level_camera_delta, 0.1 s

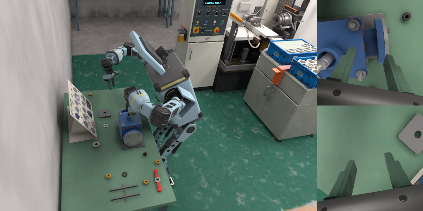R -292 1188 1670, 20 96 -18, -38 -10 -92, 47. L -76 1117 1233, 12 99 1, -5 1 -100, 47. Base. Camera 1357, 5 63 78, 100 -8 0

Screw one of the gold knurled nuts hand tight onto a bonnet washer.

R453524518502484508500 L532525468500499494500 B500500500
